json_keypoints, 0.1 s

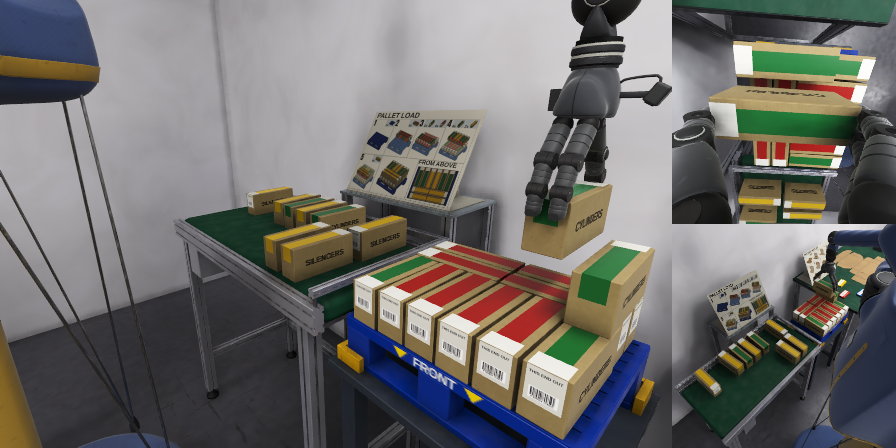R 292 -981 242, 0 0 -100, -90 44 0, 152, tips 0 -96 174, 15 97 173, -15 97 173. Base. Camera -343 -879 372, 87 39 -30, 41 -91 -2
{"arm": {"points": [291.4, -981.8, 361.8, 369.4, -1019.2, 242.0, 214.5, -943.6, 241.5], "thumb": [0.0, -95.9, 173.8], "index": [15.2, 97.1, 173.3], "middle": [-15.2, 97.1, 173.4]}, "base": [0.0, 0.0, 0.000]}

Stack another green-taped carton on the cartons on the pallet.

{"arm": {"points": [291.7, -982.3, 337.9, 369.6, -1019.7, 218.2, 214.7, -944.3, 217.7], "thumb": [0.0, -66.5, 183.0], "index": [15.2, 71.1, 181.9], "middle": [-15.2, 70.4, 182.3]}}
